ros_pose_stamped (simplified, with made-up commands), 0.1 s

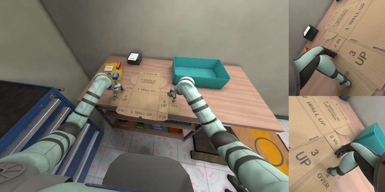R 550 -135 818, -20 -2 -98, 97 13 -20, 46, tips 13 11 104, 18 70 106, 3 68 105. L 557 254 818, -12 4 -99, -95 28 12, 81, tips 13 10 103, 18 -90 104, 4 -90 105. Base. Head 6 46. Camera 133 10 1369, 60 8 -79, 11 -99 -1
right_pose: {position: {x: 0.5503, y: -0.1346, z: 0.8183}, orientation: {x: -0.653, y: -0.750, z: 0.076, w: 0.069}}
right_gripper: {position: 0.0462}
right_thumb: {thumb_x: 0.0128, thumb_y: 0.0105, thumb_z: 0.1043}
right_index: {index_x: 0.0184, index_y: 0.0704, index_z: 0.1055}
right_middle: {middle_x: 0.0035, middle_y: 0.0684, middle_z: 0.1052}
left_pose: {position: {x: 0.5566, y: 0.2536, z: 0.8180}, orientation: {x: 0.598, y: -0.799, z: -0.052, w: 0.035}}
left_gripper: {position: 0.0806}
left_thumb: {thumb_x: 0.0127, thumb_y: 0.0103, thumb_z: 0.1033}
left_index: {index_x: 0.0177, index_y: -0.0896, index_z: 0.1040}
left_middle: {middle_x: 0.0036, middle_y: -0.0902, middle_z: 0.1050}
base: {forward: 0.0000, left: 0.0000, turn_left: 0.000}
head: {pan: 0.112, tilt: 0.798}

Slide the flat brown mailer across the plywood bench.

right_pose: {position: {x: 0.5203, y: -0.1396, z: 0.8140}, orientation: {x: -0.652, y: -0.750, z: 0.085, w: 0.074}}
right_gripper: {position: 0.0445}
right_thumb: {thumb_x: 0.0129, thumb_y: 0.0111, thumb_z: 0.1039}
right_index: {index_x: 0.0184, index_y: 0.0662, index_z: 0.1056}
right_middle: {middle_x: 0.0035, middle_y: 0.0681, middle_z: 0.1054}
left_pose: {position: {x: 0.5255, y: 0.2485, z: 0.8154}, orientation: {x: 0.599, y: -0.797, z: -0.056, w: 0.042}}
left_index: {index_x: 0.0178, index_y: -0.0890, index_z: 0.1043}
left_middle: {middle_x: 0.0035, middle_y: -0.0874, middle_z: 0.1060}
